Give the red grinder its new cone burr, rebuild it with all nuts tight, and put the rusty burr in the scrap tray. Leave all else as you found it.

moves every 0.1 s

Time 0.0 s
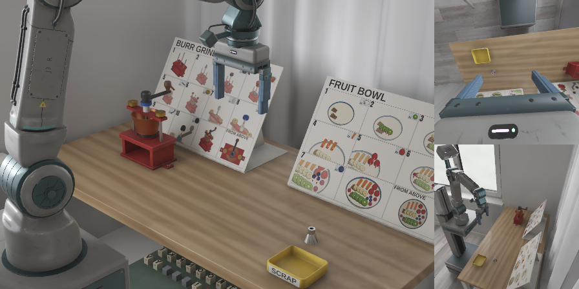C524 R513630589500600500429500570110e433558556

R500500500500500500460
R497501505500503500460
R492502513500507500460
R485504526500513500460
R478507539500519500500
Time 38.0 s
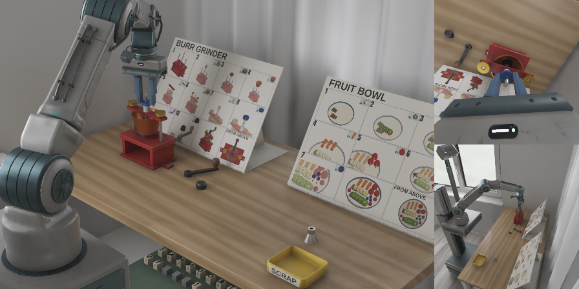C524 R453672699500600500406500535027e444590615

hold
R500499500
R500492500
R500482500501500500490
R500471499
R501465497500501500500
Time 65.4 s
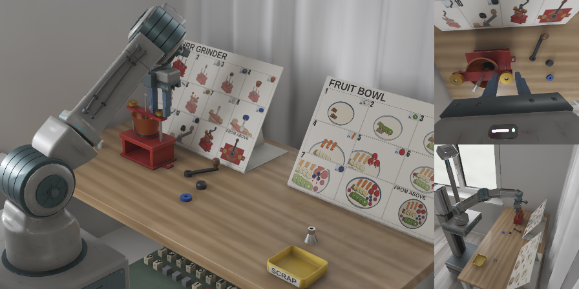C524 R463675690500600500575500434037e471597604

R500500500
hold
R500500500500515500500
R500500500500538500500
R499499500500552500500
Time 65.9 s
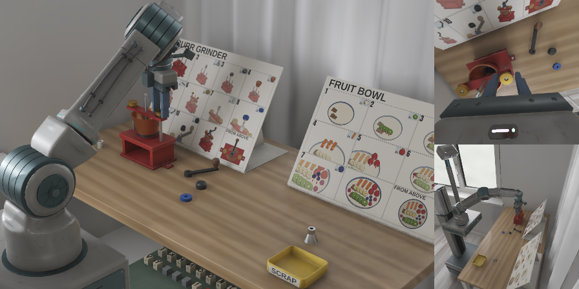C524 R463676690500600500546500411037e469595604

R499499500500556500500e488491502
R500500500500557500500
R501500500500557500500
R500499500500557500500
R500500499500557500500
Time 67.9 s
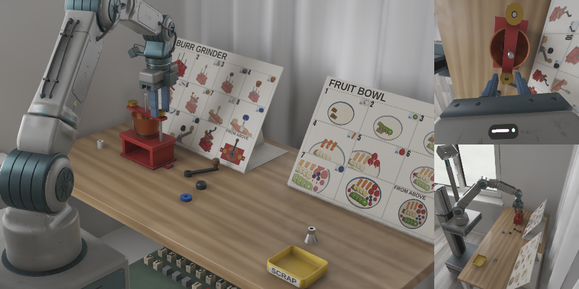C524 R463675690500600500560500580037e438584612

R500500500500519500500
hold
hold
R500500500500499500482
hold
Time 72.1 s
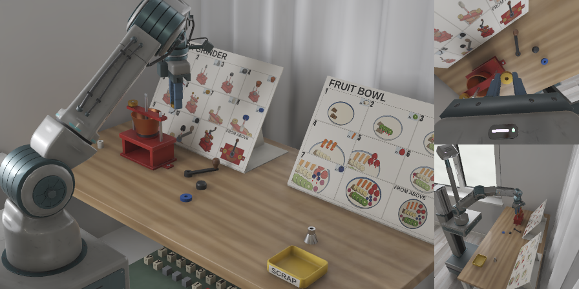C524 R476667681500600500526500403025e471590596

R534509478500551500500
R530512479500552500500
R527515481500552500500
R524519484500551500500
R522523486500551500500
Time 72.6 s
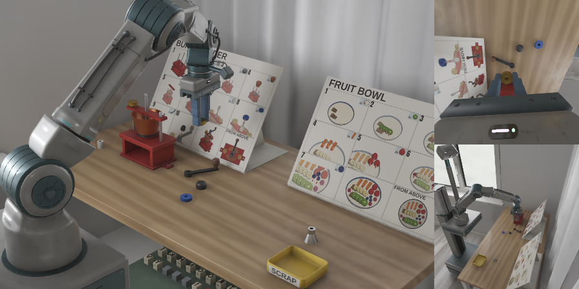C524 R492676671500600500435500424025e471586591

R519526488500551500500
R516529489500551500500
R513532491500552500500
R511535493500552500500
R508538494500551500500
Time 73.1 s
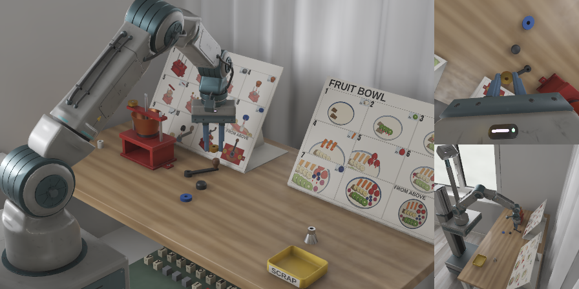C524 R499693667500600500401500512025e470589596

R506541496501551500500
R504538498501544500500e501514515
R502532498500534500500e502514513
R501523499500521500500
R500515500
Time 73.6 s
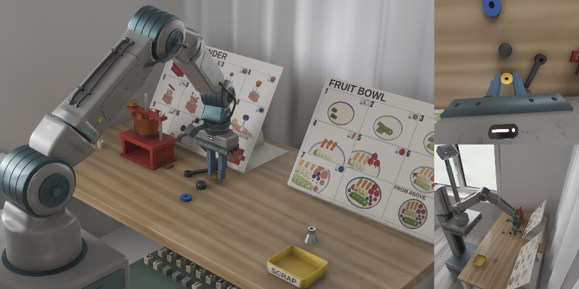C524 R501710666500600500427500568025e470596604

R499508500
R500503500500500500500
R500501500
hold
R500500500
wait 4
R500500500500500500512
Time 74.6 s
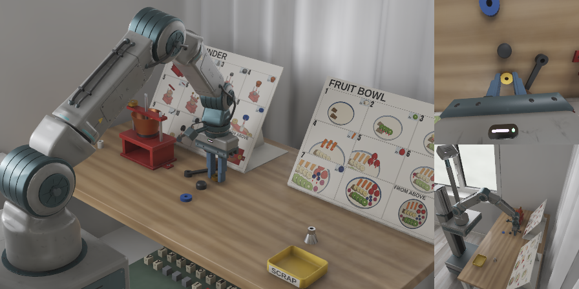C524 R501712666500600500427500568025e470597605

hold
hold
hold
R500496500
R500487500
R500475499500502500500
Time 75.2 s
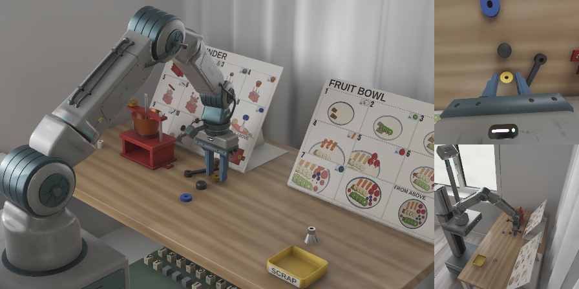C524 R501709666500600500427500568037e470596604

R499465500500507500500
R497457502500515500500
R492449506500525500500
R485445511500534500500
R477448517500539500500
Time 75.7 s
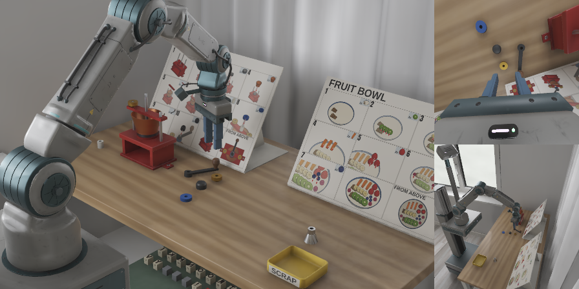C524 R497685668500600500456500590037e460584600

R470455523500540500500
R464463529500541501500
R458470532500540501500
R455478534500538500500
R454484536500537500500
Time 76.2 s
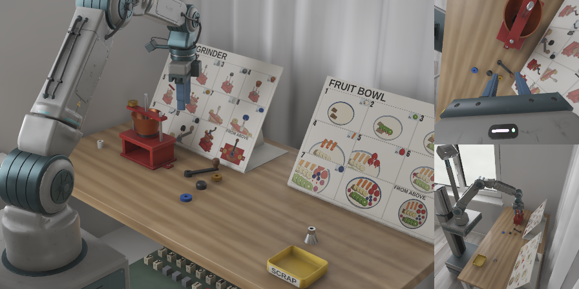C524 R477666683500600500529500596037e443581606

R453489537500535500500
R452493537500533500500
R451497536500532500500
R454502535501531500500
R459508532501530500500
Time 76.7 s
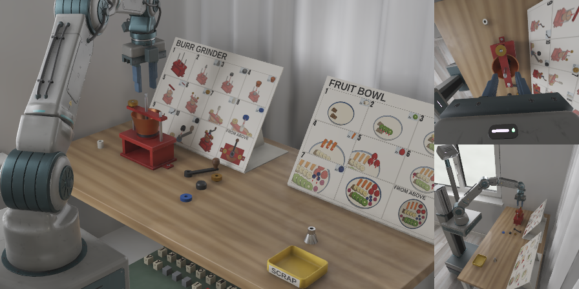C524 R451663703500600500580500560037e429589619

R470517523500524501500
R486526511500512501500
R498528503
R501523500501500500500
R500515499
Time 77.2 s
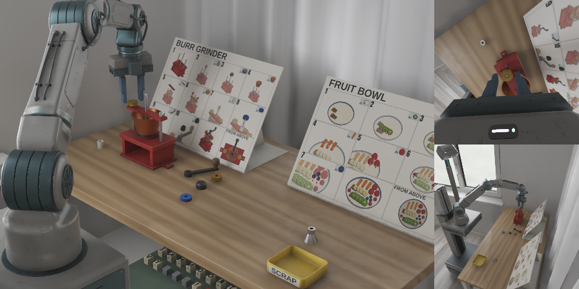C524 R443675709500600500591500541037e425597625

R500506499
R500501500
hold
hold
R500500499500500500463
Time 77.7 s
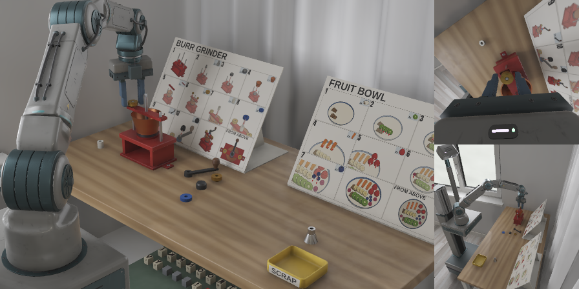C524 R443676709500600500591500542036e425597625

hold
hold
hold
R500499499500489500500
R500499499500466500500e511499498
R500499499500448500500
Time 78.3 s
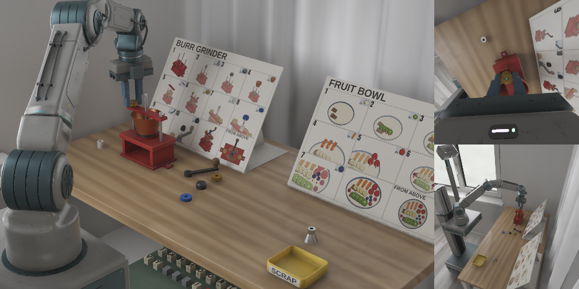C524 R443676709500600500579500561025e427597625

R500499499500442499500
R500499500500441499500
R500500500500441500500
R500500500500441500500
R500500500500442499500
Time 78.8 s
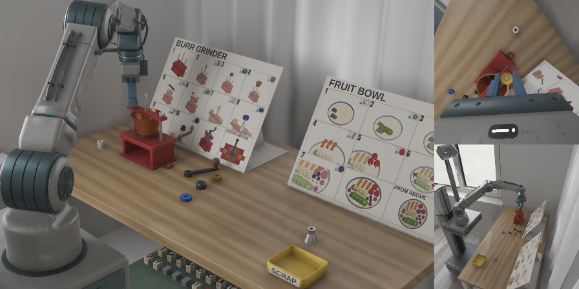C524 R443676709500600500482500598025e434597624

R500500500500442499500
R500500500500441500500
R500500500500441500500
R500500500500441499500
R500500500500442499500
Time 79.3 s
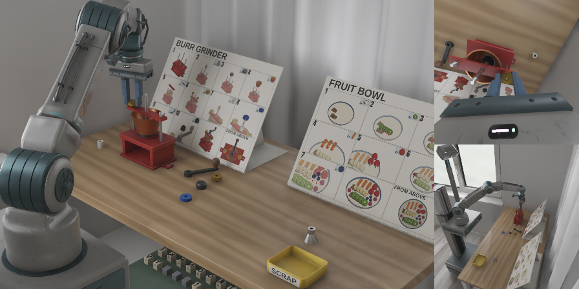C524 R443676709500600500404500528025e440598623

R500500500500442499500e514505499
R500500500500441499500
R500500500500441499500
R500500500500442499500
R500500500500442499500
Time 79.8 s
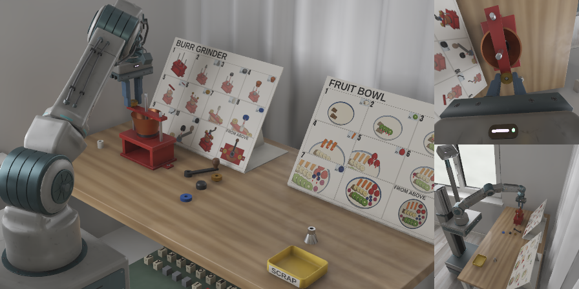C524 R443676709500600500432500427025e446601622

R500500500500441499500
R500500500500441499500
R500500500500442500500
R500500500500442500500
R500500500500453500500
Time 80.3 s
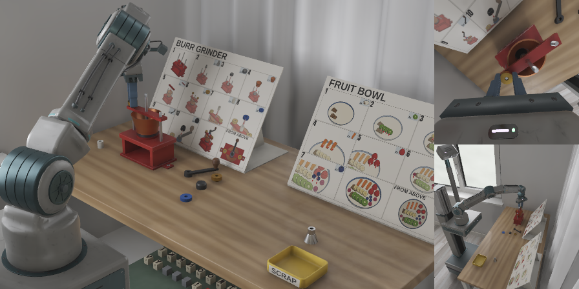C524 R443676709500600500534500406025e452604622

R500500500500475500500
hold
hold
R500500500500501500512
hold
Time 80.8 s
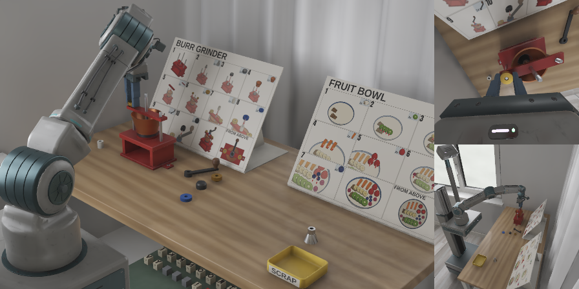C524 R443676709500600500554500416037e452605622

R500500500500500500500
hold
R500500499500503500500
R500500499500522500500e500499500
R500500500500543500500
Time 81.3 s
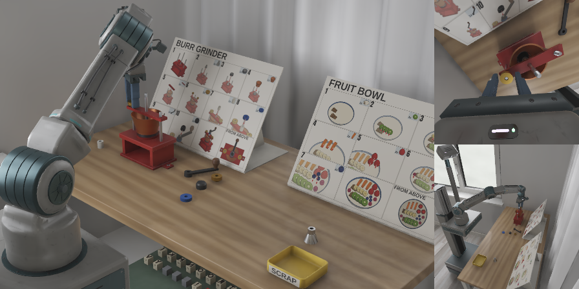C524 R443676709500600500533500406037e452604622

R500500500500554500500
R500499500500557500500
R500499500500557500500
R500500500500557500500
R500500500500556500500
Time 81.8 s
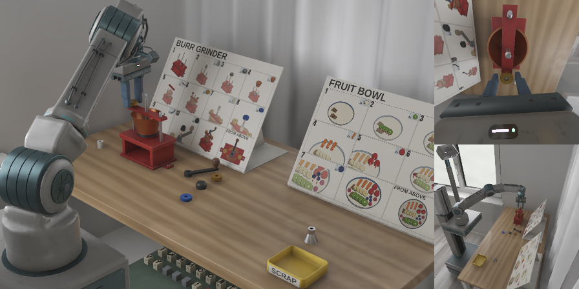C524 R443676709500600500434500425037e447601622

R500499500500556500500
R500499500500557500500
R500500500501557500500
R500500500501557500500
R500499499500557501500e492497501
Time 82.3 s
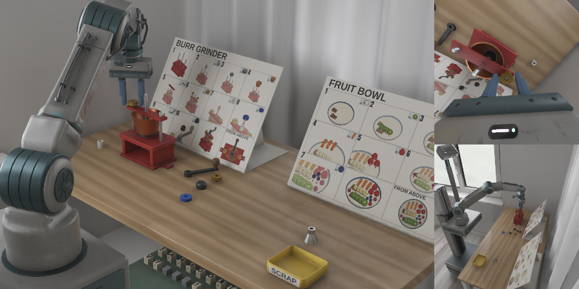C524 R443676709500600500403500523037e440598623

R500500500500557501500
R500500500500556500500
R500499500500556500500
R500499500500557500500
R500500500500557500500
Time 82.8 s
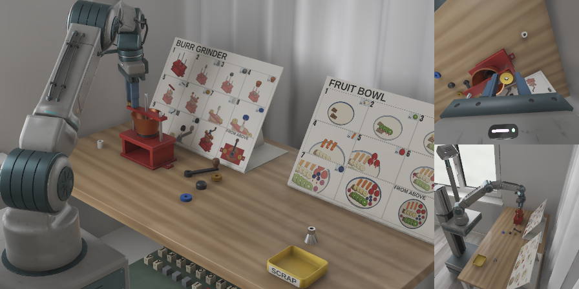C524 R443676709500600500473500596037e434597624

R500500500500557500500
R500500500501556500500
R500500499501556500500
R500500499500557501500
R500500500500554501500
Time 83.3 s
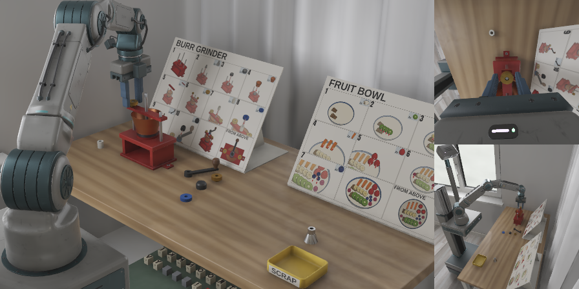C524 R443676709500600500571500570037e428597625

R500500500500535500500
R499500500500513500500
R500500500
R501500500500500500500
hold
R500500500500500500482
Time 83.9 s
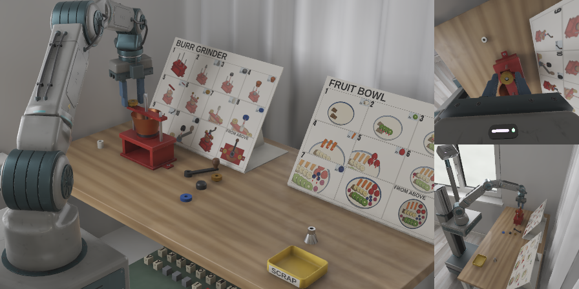C524 R443676709500600500585500553037e426597625

R500500500
hold
hold
R500500499500497500500
R500500499500478500492e508499498
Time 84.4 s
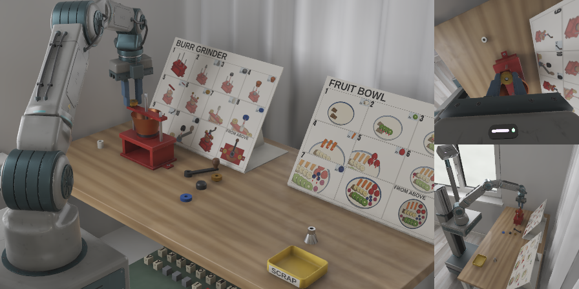C524 R443676709500600500584500555025e426597625

R500500499500455499500
R500500499500443499500
R500500499500442500500
R500500500500442500500
R501500500500441500500
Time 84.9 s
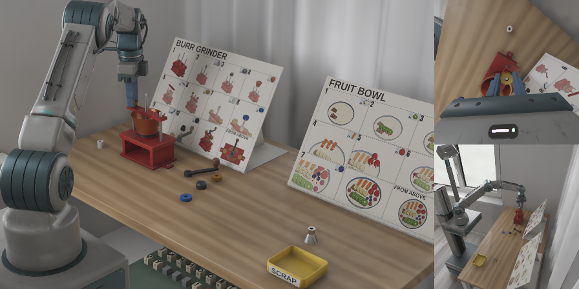C524 R443676709500600500501500600025e432597624

R501500500500441500500
R501500500500442499500
R500500500500442499500
R500500501500441500500
R500500501500441500500
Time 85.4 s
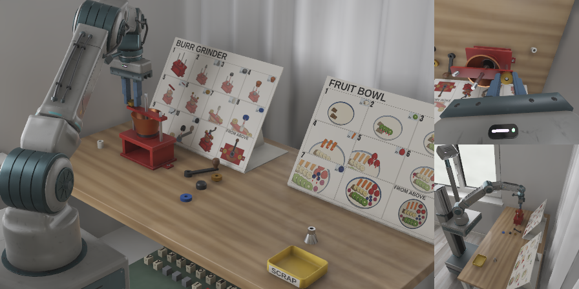C524 R443676709500600500411500546025e439598623

R500500501500442500500e514505499
R500500501500442499500
R500500501500441499500
R500500501500441500500
R500500501500442500500
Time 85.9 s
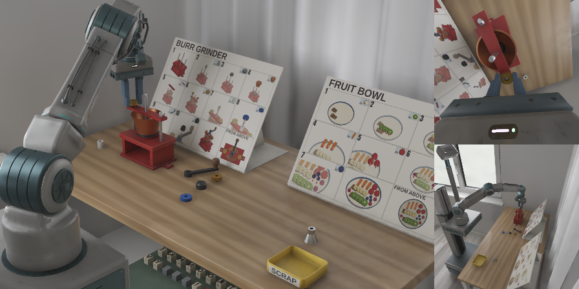C524 R443676709500600500419500441025e445600622

R500500501500442500500
R499500500500441500500
R499500500500441500500
R499500500500442500500e512508499
R499500500500442500500
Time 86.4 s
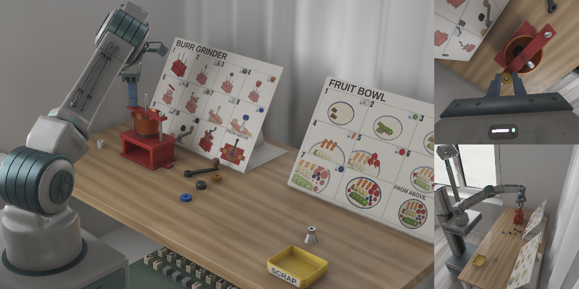C524 R443676709500600500515500401025e451603622

R499500499500444500500
R499500499500463500500
R499500499500486500500
hold
hold
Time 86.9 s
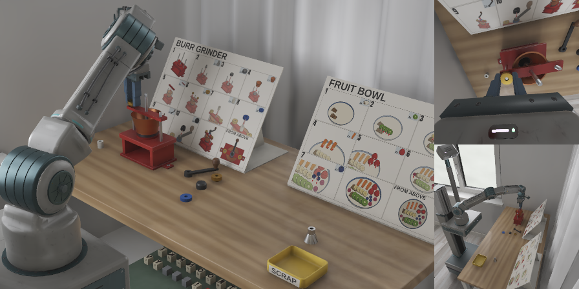C524 R443676709500600500565500424025e454605622

R499500499500500500512
hold
hold
R501500500
R501500500500511500500
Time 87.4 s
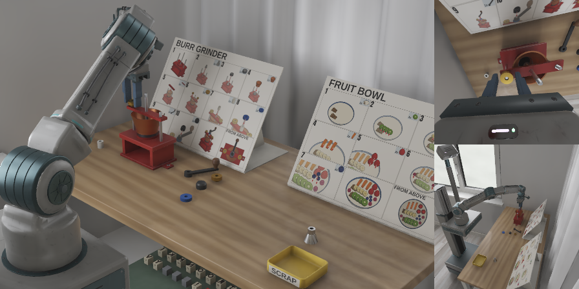C524 R443676709500600500564500423037e453605622

R500500500500534500500
R499500500500551500500
R500500500500556500500
R501499500500557500500
R500499500501557500500e493494499
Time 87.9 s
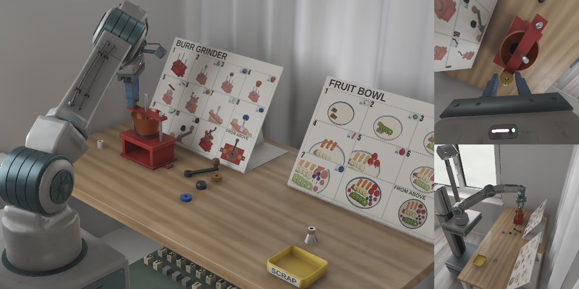C524 R443676709500600500474500404037e449602622

R500500499500557500500
R500500499500556500500
R500499500500556500500
R500500500500557501500
R500500500500557501500
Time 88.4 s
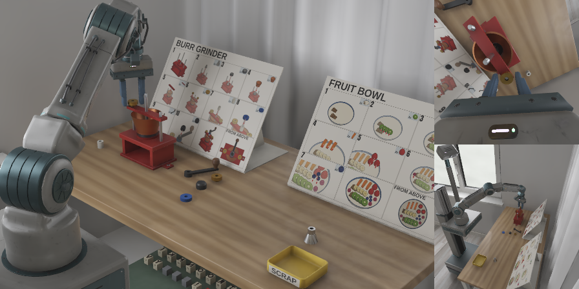C524 R443676709500600500403500477037e444600623

R500499500500557500500
R500499500500557500500
R500500500500556500500
R500500500500556500500
R500500500500557500500
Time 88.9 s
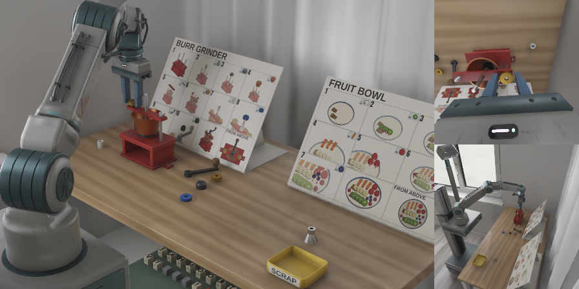C524 R443676709500600500433500574037e437598623

R500500500500557500500
R500500500501557500500
R500499500501557500500e492497500
R500499499500556500500
R500500500500556501500
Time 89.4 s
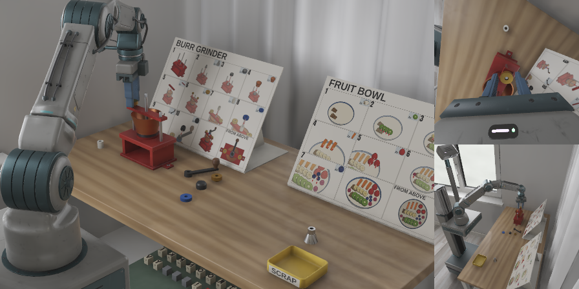C524 R443676709500600500533500595037e431597624

R500501500500557500500
R500500500500546500500
R500500500500524500500
hold
hold
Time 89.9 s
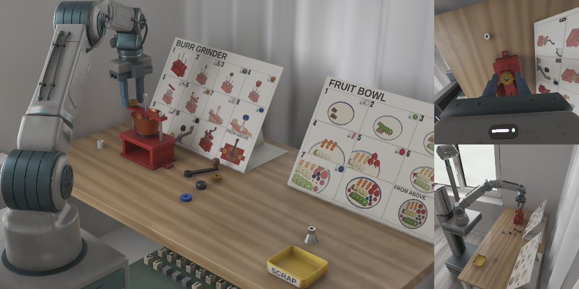C524 R443676709500600500577500564037e428597625

R500500499500499500482
hold
hold
hold
R500499500500497500500
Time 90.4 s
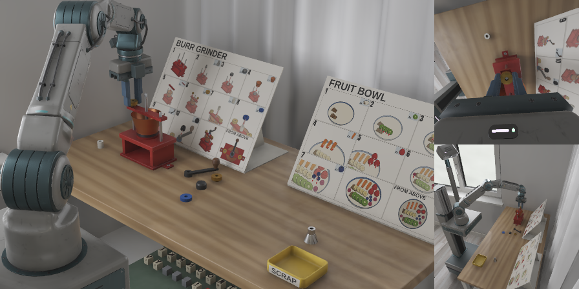C524 R443676709500600500576500565025e428597625

R500499500500478500492
R500499500500455500500
R500499500500444500500
R500499500500442500500
R500499500500442500500
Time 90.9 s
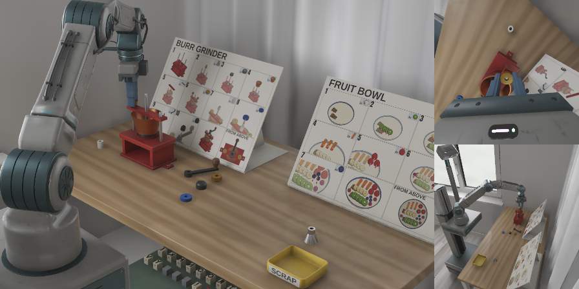C524 R443676709500600500498500600025e432597624

R500499500500442500500
R500499500500441500500
R500500500500441500500
R500500500500442499500
R500500500500442499500e514504498
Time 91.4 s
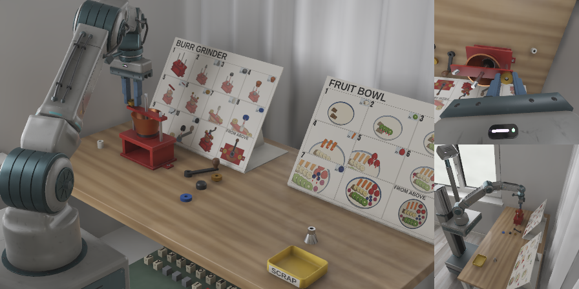C524 R443676709500600500410500543025e438597623

R500500500500441500500
R500500500500441500500
R500500500500442500500
R500500500500442499500
R500500500500441499500
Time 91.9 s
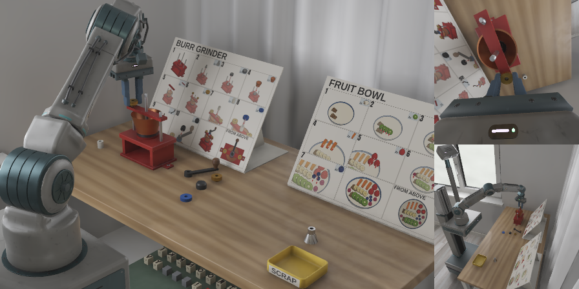C524 R443676709500600500421500439025e445600622

R500500500500441499500
R500500500500442500500
R500500500500442500500
R500500500500441500500
R500500500500441500500
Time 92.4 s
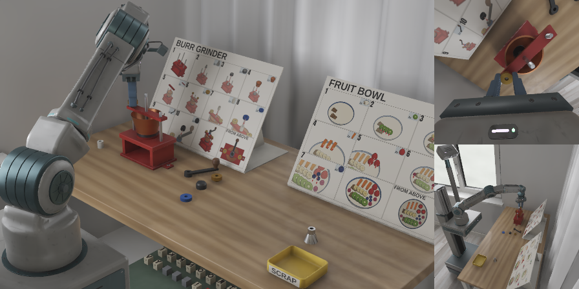C524 R443676709500600500519500402025e450603622

R500500499500442499500e512507499
R500500499500444500500
R500500499500463500500
hold
hold
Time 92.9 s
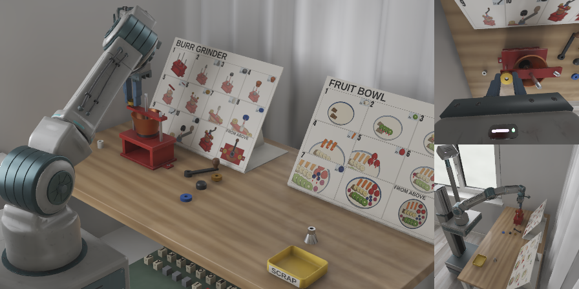C524 R443675709500600500575500434025e454606622

R500500499500500500500
hold
R500500499500501500512
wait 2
R500500500500500500500
R500500500500503500500
